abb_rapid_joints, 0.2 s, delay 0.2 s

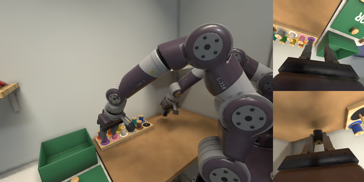R joints -27 1 41 89 -47 32 80, 504 -61 881, 54 -16 -82, 27 96 -1, 31. L joints 33 -10 27 106 19 32 -37, 413 374 942, 46 9 -89, -18 98 1, 41. Torso joints 538. Base. Camera -58 519 1246, 81 -52 -25, -55 -83 -7
T_ROB_R: MoveAbsJ [-26.8,0.8,40.5,89.5,-47.5,31.6,79.8], vmax, fine, tool0;
T_ROB_R: g_MoveTo 30.6;
T_ROB_L: MoveAbsJ [33.3,-9.5,26.7,105.8,19.1,32.4,-36.8], vmax, fine, tool0;
T_ROB_L: g_MoveTo 41.3;
Set_torso [537.8];
Set_base [0.0,0.0,0.0];

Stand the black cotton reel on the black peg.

T_ROB_R: MoveAbsJ [-32.6,5.0,35.8,87.1,-41.9,29.9,68.4], vmax, fine, tool0;
T_ROB_R: g_MoveTo 28.0;
T_ROB_L: MoveAbsJ [33.3,-9.5,26.7,105.8,19.2,32.4,-36.9], vmax, fine, tool0;
